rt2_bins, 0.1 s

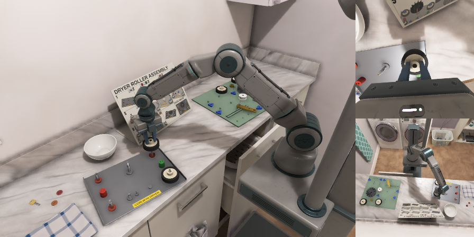R 562 329 104, 0 -1 -100, -26 -97 1, 25. Base. Camera -138 803 821, 60 -55 -59, -70 -72 -4

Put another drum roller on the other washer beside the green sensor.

0 128 128 127 128 128 128 255 128 128 128
